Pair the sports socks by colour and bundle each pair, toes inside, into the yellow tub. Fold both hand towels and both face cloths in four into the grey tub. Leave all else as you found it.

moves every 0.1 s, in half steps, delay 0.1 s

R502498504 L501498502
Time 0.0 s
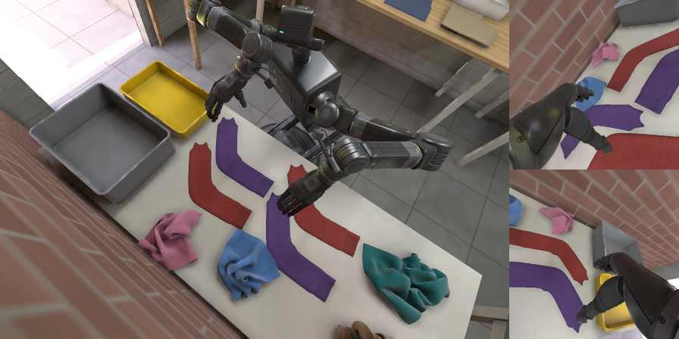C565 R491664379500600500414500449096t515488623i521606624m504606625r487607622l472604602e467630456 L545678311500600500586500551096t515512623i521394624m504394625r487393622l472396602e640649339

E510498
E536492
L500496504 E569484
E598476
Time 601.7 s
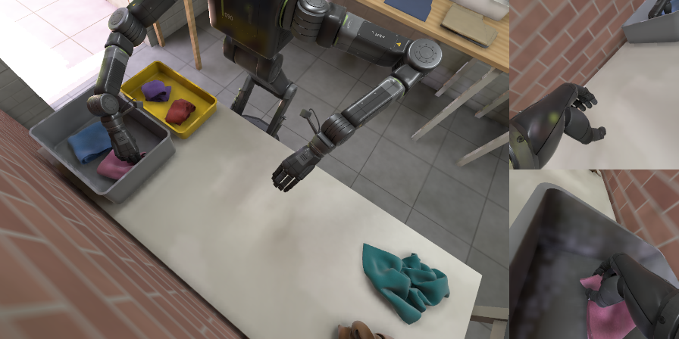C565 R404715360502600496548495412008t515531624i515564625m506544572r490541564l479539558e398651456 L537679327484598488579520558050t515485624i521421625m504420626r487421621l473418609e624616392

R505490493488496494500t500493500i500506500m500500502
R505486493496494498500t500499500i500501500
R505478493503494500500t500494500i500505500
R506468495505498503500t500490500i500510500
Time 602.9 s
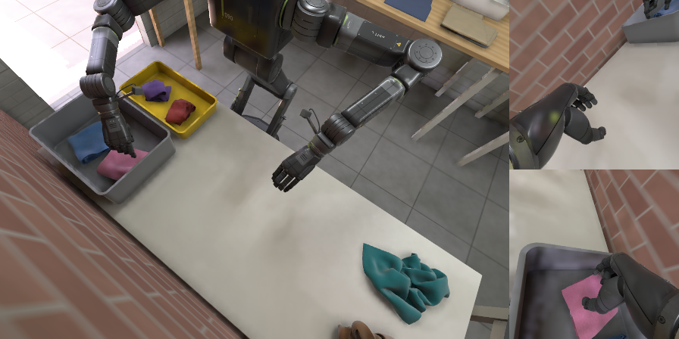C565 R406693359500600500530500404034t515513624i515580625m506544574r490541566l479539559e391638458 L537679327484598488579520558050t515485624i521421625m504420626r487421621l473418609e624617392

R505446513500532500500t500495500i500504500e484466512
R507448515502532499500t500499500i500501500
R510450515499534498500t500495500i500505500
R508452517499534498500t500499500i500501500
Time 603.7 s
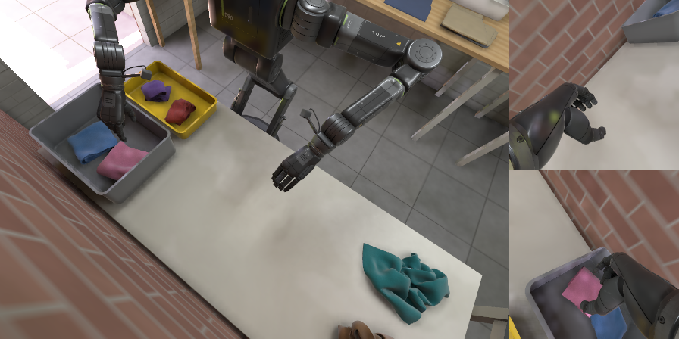C565 R409673365500600500482500402045t515506624i515588625m506544574r490541566l479539559e386628463 L537679327484598488579520558050t515485624i521421625m504420626r487421621l473418609e624616392

R500496503
R498500501
hold
hold
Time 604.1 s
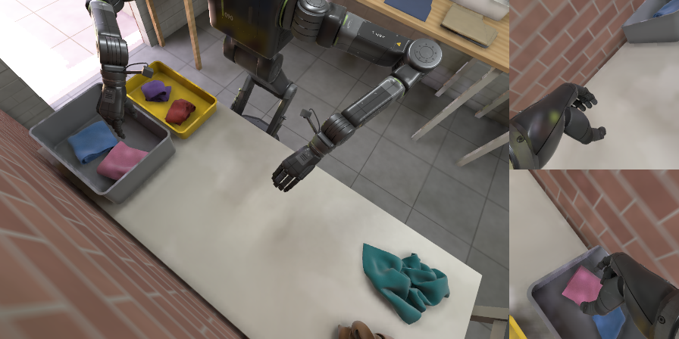C565 R410671366500600500476500403047t515505624i515589625m506544574r490541566l479539559e386628463 L537679327484598488579520558050t515485624i521421625m504420626r487421621l473418609e624616392

hold
Rt500497500i501504500m499500506r500499502
Rt500491500i503510500m498508527r500496515l501497508
Rt500487500i505513500m498535546r498515544l500503531
Rt500487499i505512499m498558541r497554553l496531547
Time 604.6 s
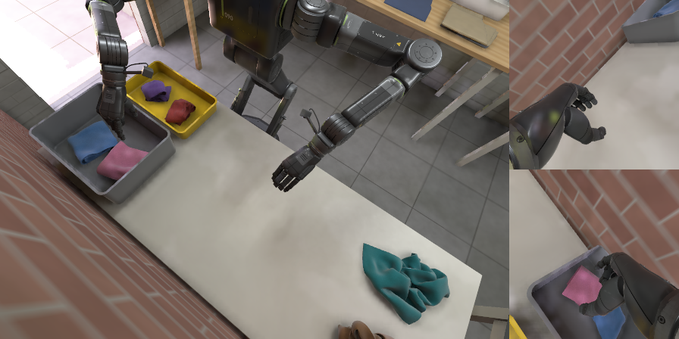C565 R410671366500600500477500403058t515499625i517596625m506546593r490537576l479537565e386628463 L537679327484598488579520558050t515485624i521421625m504420626r487421621l473418609e624616392

Rt500492498m500552521r498568536l490561534
Rm501526503l491558511
Rm500511500l497534495
Rm500505500r500506498l501513495
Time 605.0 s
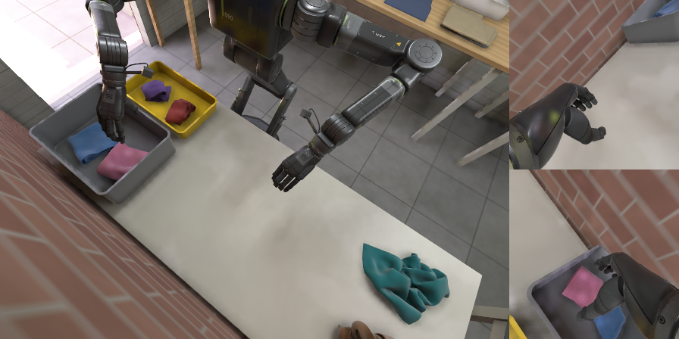C565 R410671366500600500477500403096t515488623i521605624m504602625r488604623l470597606e386628463 L537679327484598488579520558050t515485624i521421625m504420626r487421621l473418609e624616392

Rl502505497
hold
hold
B500501500
B500506500
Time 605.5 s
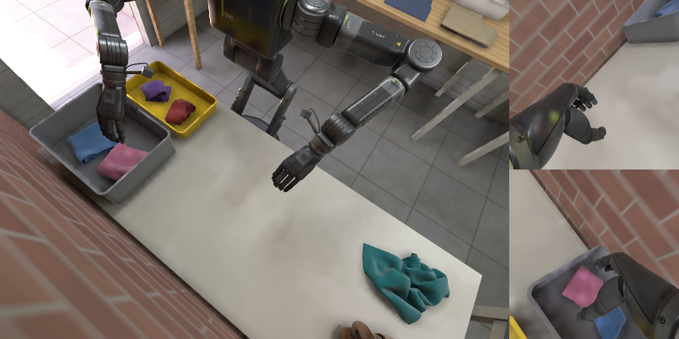C565 R410671366500600500477500403096t515488623i521605624m504606625r488607621l472604602e386628463 L537679327484598488579520558050t515485624i521421625m504420626r487421621l473418609e624616392

B500513500
B499522499
B499529499
B499537499
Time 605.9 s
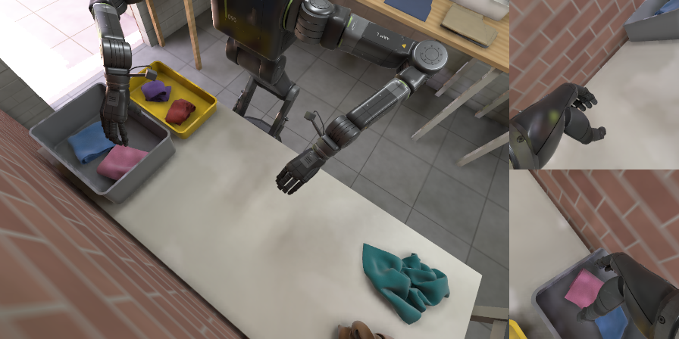C565 R414671363500600500477500403096t515488623i521605624m504606625r488607621l472604602e390628460 L541678324484598488579520558050t515485624i521421625m504420626r487421621l473418609e628616390

B499543500
B499549499
B499553499
B498558499
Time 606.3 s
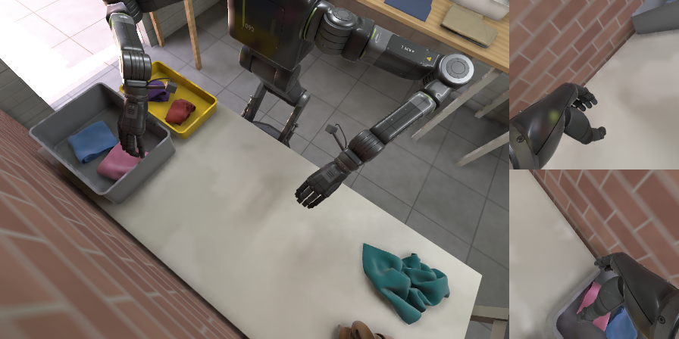C565 R429671352500600500476500403096t515488623i521605624m504606625r488607621l472604602e404628451 L557679313484598488579520558050t515485624i521421625m504420626r487421621l473418609e641616379

B498561499
B498562499
B499564499
B498564499
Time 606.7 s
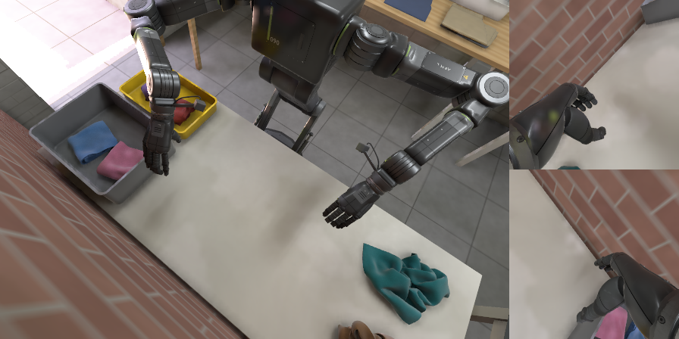C565 R450671337500600500476500403096t515488623i521605624m504606625r488607621l472604602e424628437 L577679298484598488579520557050t515485624i521421625m504420626r487421621l473418609e662616365

B498562499
B498559499
B499556499
B499552499
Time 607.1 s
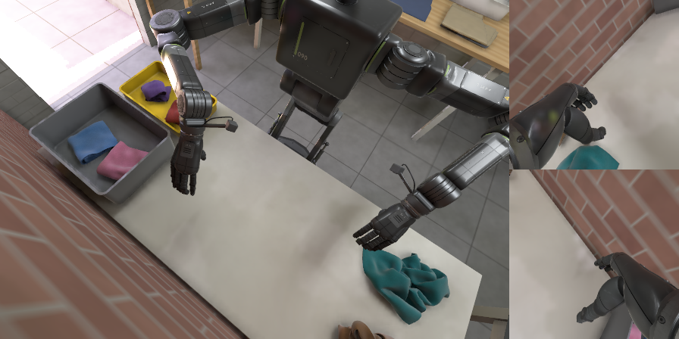C565 R471671322500600500476500403096t515488623i521605624m504606625r488607621l472604602e445628422 L598679283484598488580520557050t515485624i521421625m504420626r487421621l473418609e683616349

B499546499
B499540500
B499533500
B499526500
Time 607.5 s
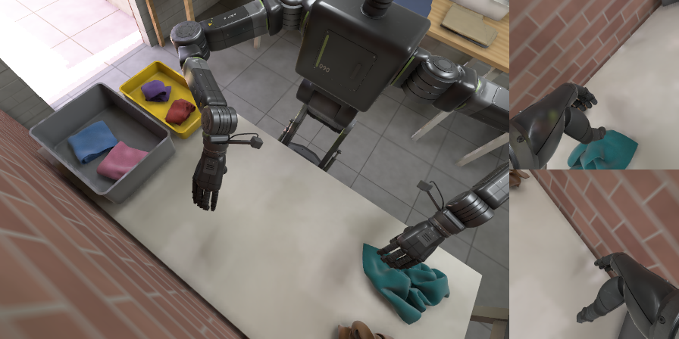C565 R486671311500600500476500403096t515488623i521605624m504606625r488607621l472604602e461628411 L613679272484598488580520557050t515485624i521421625m504420626r487421621l473418609e698616337

B499519499
B500511500
hold
hold
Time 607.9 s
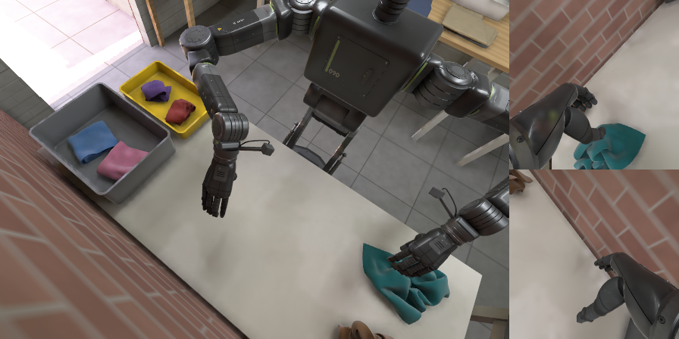C565 R492671308500600500476500403096t515488623i521605624m504606625r488607621l472604602e468628406 L618679268484598488580520557050t515485624i521421625m504420626r487421621l473418609e705616332

hold
hold
hold
hold
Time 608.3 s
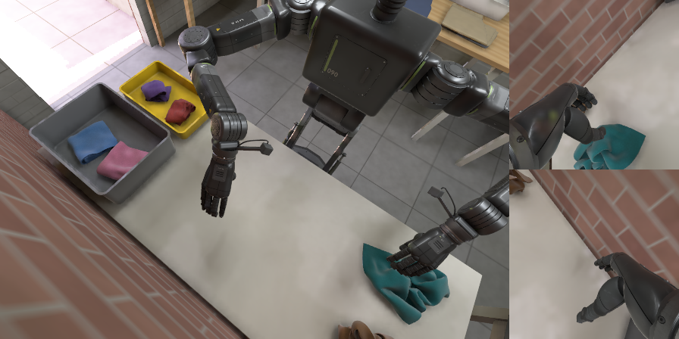C565 R491671308500600500476500403096t515488623i521605624m504606625r488607621l472604602e468628406 L618679268484598488580520557050t515485624i521421625m504420626r487421621l473418609e705616332

hold
L497496503
hold
hold
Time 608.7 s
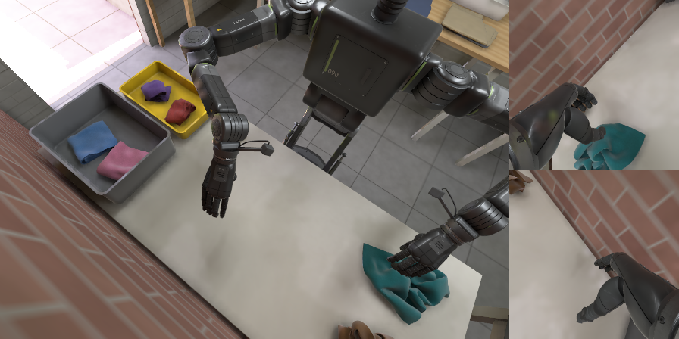C565 R491671308500600500476500403096t515488623i521605624m504606625r488607621l472604602e468628406 L618679268484598488580520557050t515485624i521421625m504420626r487421621l473418609e705616332

hold
hold
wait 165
L500500503502484499500t500501500r500499500
L501500504502468496500t500502500i500499500m500499500l500499500
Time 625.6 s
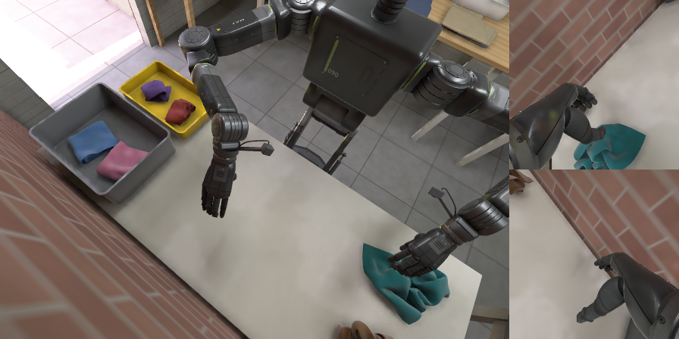C565 R491671308500600500476500403096t515488623i521605624m504606625r488607621l472604602e468628406 L618679268484598488580520557050t515485624i521421625m504420626r487421621l473418609e705616332

L501500504502462496500r500499500
L500498503503462497500i500499500r500499500l500499500
L500500503503464497500
L498502501503464497500t500501500i500499500m500499500r500499500l500499500
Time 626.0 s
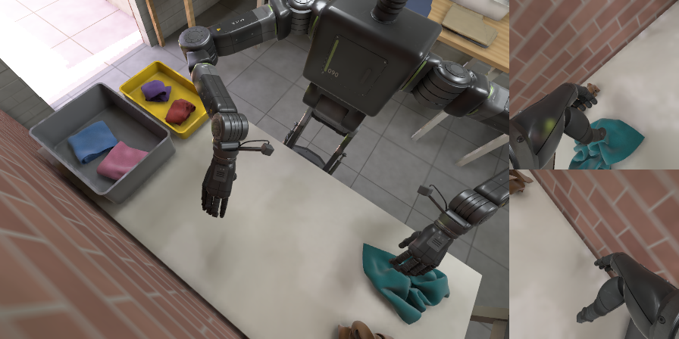C565 R491671308500600500476500403096t515488623i521605624m504606625r488607621l472604602e468628406 L618679269489599487564517575052t515487624i521420625m504420626r487419621l473417609e705617332

L500504500503466497500
L500506503503466497500t500501500i500498500m500499500r500498500l500499500
L500506503503468497500m500499500
L500506503503468497500t500501500m500499500l500499500
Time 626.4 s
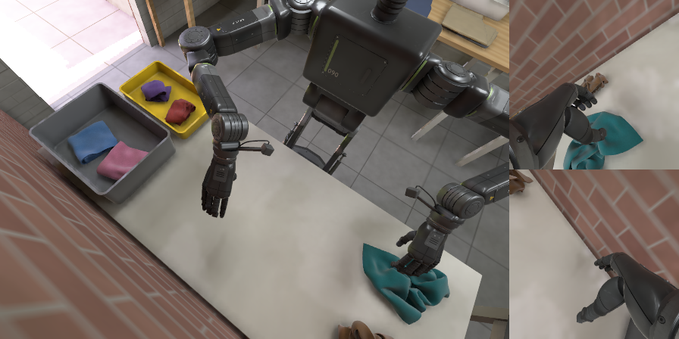C565 R491671308500600500476500403096t515488623i521605624m504606625r488607621l472604602e468628406 L619680269494599487543514589054t515488624i521419625m504419626r487418621l473416609e703618328

L501508502504470499500
L501510502504472499500t500502500i500499500m500499500r500499500l500499500
L501510502503472497500
L500510503503472497500m500499500l500499500
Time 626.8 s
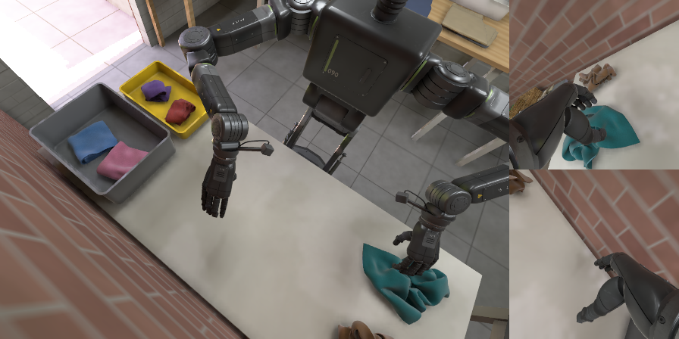C565 R491671308500600500476500403096t515488623i521605624m504606625r488607621l472604602e468628406 L619683269497599489523511597056t515489624i521418625m504418626r487417621l473415609e699617322

L500512503502474499500m500499500
L500512503503476500500i500499500m500499500r500499500l500499500
L500514503503478500500m500499500
L501514502504478499500t500501500i500498500m500499500r500498500
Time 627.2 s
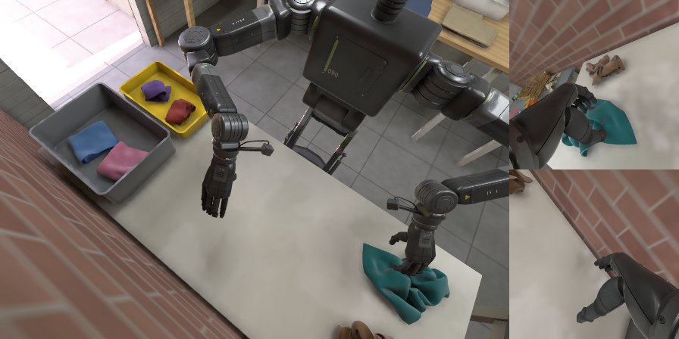C565 R491671308500600500476500403096t515488623i521605624m504606625r488607621l472604602e468628406 L620685269499600491504509599058t515490624i521417625m504417625r487416621l473414609e695616316

L501514502502480499500m500499500
L501514502502480499500t500502500m500498500l500499500
L500516503502482499500m500499500
L500516503503484500500i500499500m500499500r500499500l500499500
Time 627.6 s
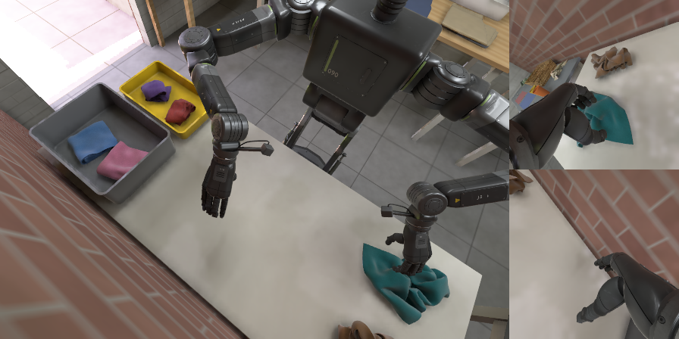C565 R491671308500600500476500403096t515488623i521605624m504606625r488607621l472604602e468628405 L620689269501600493489507599060t515491624i521415625m504416625r487415621l473413609e690615311

L500516503503484500500
L501518502503484500500t500501500m500499500
L500518503500486500500
L500518503500488500500t500502500i500499500m500499500r500499500l500499500
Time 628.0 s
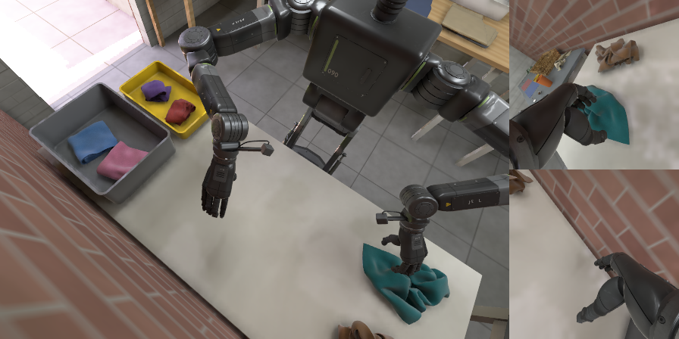C565 R491671308500600500476500403096t515488623i521605624m504606625r488607621l472604602e468628405 L620693269501600495477505597062t515492624i521414625m504415625r487414621l473412609e686616307

L500520503500490500500m500499500
L501520502502490499500i500499500m500499500r500499500l500499500
L501520504502492499500m500499500
L500520503501492502500i499499500m500499500r500499500l500499500
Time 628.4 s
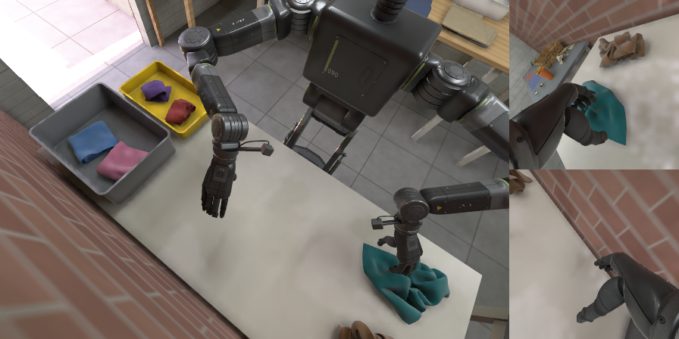C565 R491671308500600500476500403096t515488623i521605624m504606625r488607621l472604602e468628405 L620698269501600495469505595065t514493625i522414625m504414625r487413621l472410609e683617304

L500520503m500499500
L500520503500496500500t501501500i500498500m500499500r500498500
L500522503m500499500
L500524503500498500500
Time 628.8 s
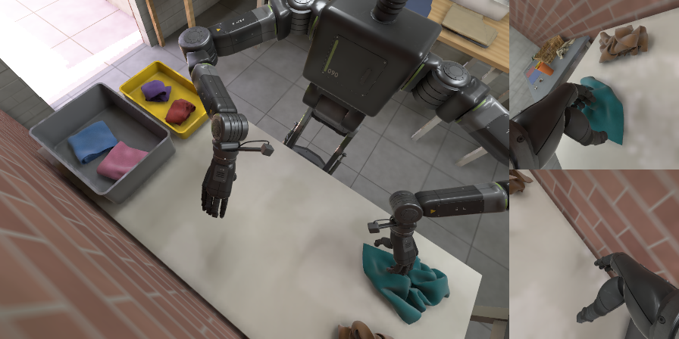C565 R491671308500600500476500403096t515488623i521605624m504606625r488607621l472604602e468628405 L620703269501600496465504594066t515493625i521413625m504413625r487412621l473411609e680618302

L500530503t500501500
L500534503
L500538503
L500536503
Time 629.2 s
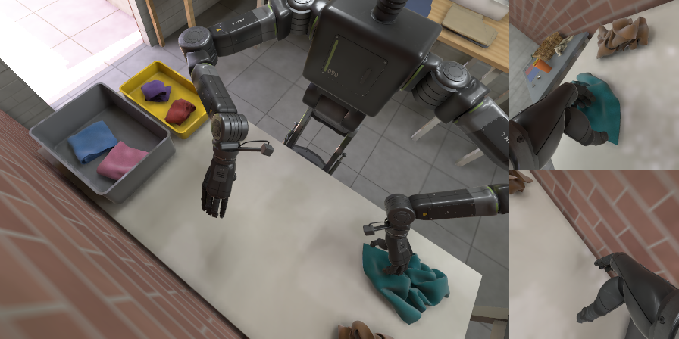C565 R491671308500600500476500403096t515488623i521605624m504606625r488607621l472604602e468628405 L621709269501600496465504593068t515494625i521412625m504412625r487411621l473411609e677620300

L500528503
L500520503
L500514503
L501514504r501501500
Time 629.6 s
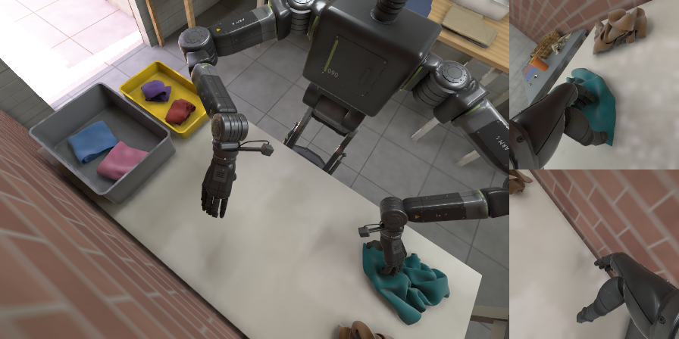C565 R491671308500600500476500403096t515488623i521605624m504606625r488607621l472604602e468628405 L620716269501600496465504593068t515495625i521412625m504412625r487411621l473411609e674622299

L503512503
L503510503t500498500i500503500m500503500r500503501l500501500
L503510500t500492500i500505500r499506501l500504500
L504508499t501480499i500510500m500505500l500504500
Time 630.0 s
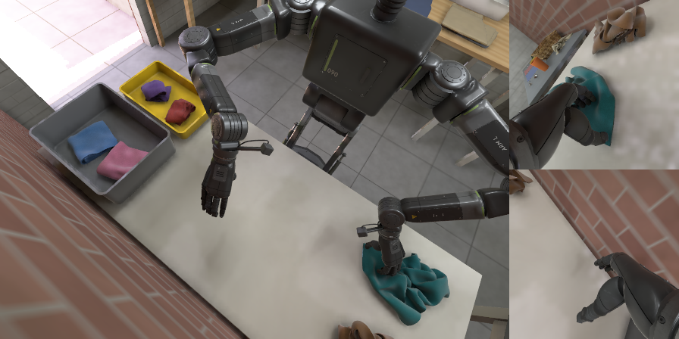C565 R491671308500600500476500403096t515488623i521605624m504606625r488607621l472604602e468628405 L620717269502600495465505593068t515495625i521412625m504412625r488412621l473412609e673623298

L504508499t502468495i499516499m500510499r499504500l499502499
L504508499t502466492i499520498m500513499r500505500l499502498
L504508499t501480494i500516497m500514499r500508500l499507498
L504506499t500495499i500509499m500512500r500509500l499506500
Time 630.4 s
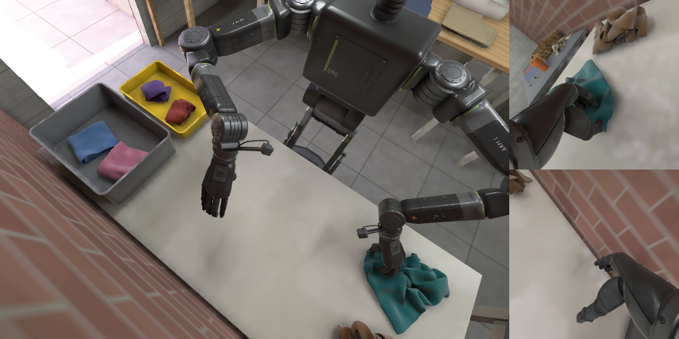C565 R491671308500600500476500403096t515488623i521605624m504606625r488607621l472604602e468628405 L621717268502600495465506593026t517464621i520428625m504418624r488420622l473418610e673623298

L503506500t499507503i500499501m500507501r499504500l500504500
L503506500t499517505i500493502m500503501r499500500l500501500
L503506500t498523505i500489502m500499502r500495500l500497500
L504508499t499516503i500492501m500501501r500497500l500499500
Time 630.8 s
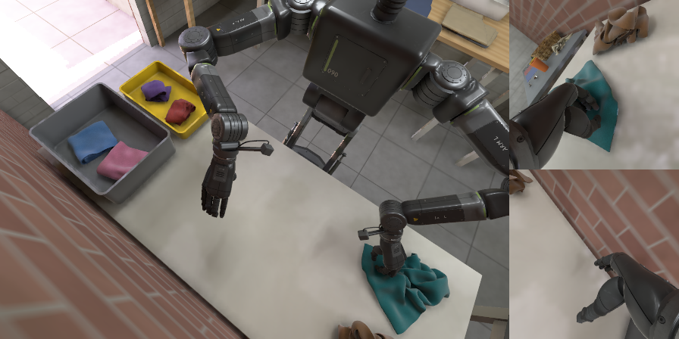C565 R491671308500600500476500403096t515488623i521605624m504606625r488607621l472604602e468628405 L621717266502600495465505593020t516464621i521434624m504425624r487428621l473425609e674623299

L506508498i500494501m501501502
L505508496t500500501i500499500r500501501
L505508496t500497500i500501500m500498501r500503501l500506500
L505508496t501489498i500505499m500500501r500503501
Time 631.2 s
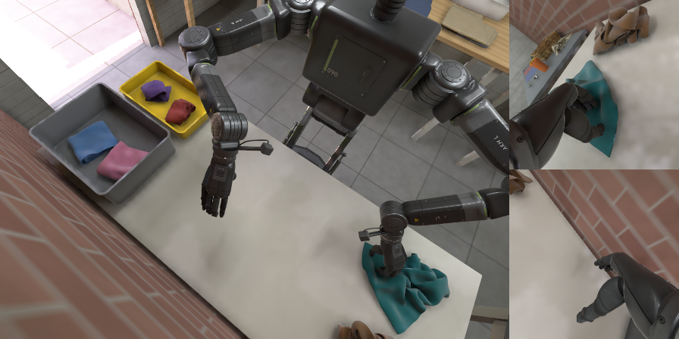C565 R491671308500600500476500403096t515488623i521605624m504606625r488607621l472604602e468628405 L621717266502600495465505593036t515479624i521428625m504428624r488428621l473423609e674623299

L505508496t502478494i500511498m500503500r500503500l500505500
L505508493t503470489i500516496m500505499l500503500
Lt503474490i500516496m500506499r499502500l500503500
L505506496i500511496m500506499r499502501l500504500
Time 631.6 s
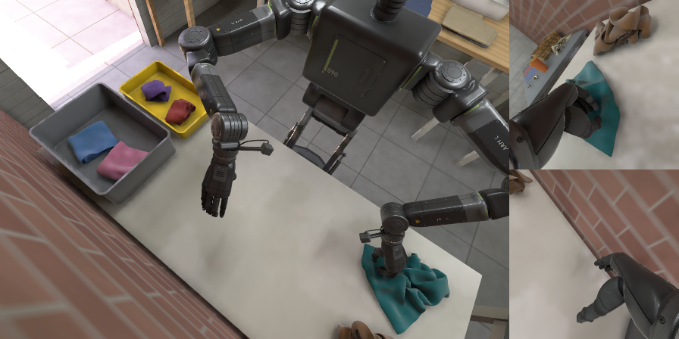C565 R491671308500600500476500403096t515488623i521605624m504606625r488607621l472604602e468628405 L622717265502600495465505593007t517458619i521439623m504432623r488434621l473430609e674623299

L505506496t501491497i499509497m500506500r500502501l500505500
Lt498519508i500494503m500496503r500500501l500502500
L504506499t498519508i500497503m500499503r500500501l500502500
L505506496t498514506i500499502m500500503r500501501l500504500
